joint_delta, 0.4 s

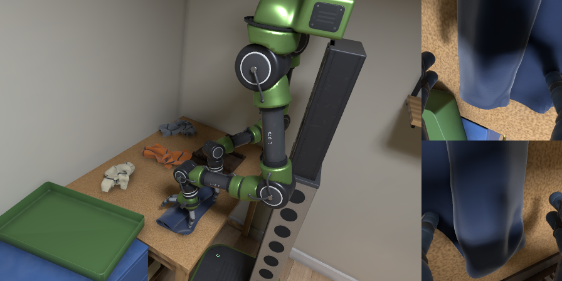R joints -53 -15 96 15 -90 60, 267 -5 44, 38 -5 -92, 91 -13 39, 124, tips 0 -71 146, 12 70 147, -12 70 147. L joints -8 -26 104 0 -95 0, 301 190 44, 38 -5 -92, -91 13 -39, 124, tips 0 72 145, 12 -69 147, -12 -70 146. Torso joints 797. Base. Camera -36 956 939, 25 -81 -52, -92 -37 13

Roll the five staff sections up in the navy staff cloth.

R442481507502526552502t500485493i500500500m500499500 L500461517500525499501t500507497i500500500m500500500 T499 B500500500
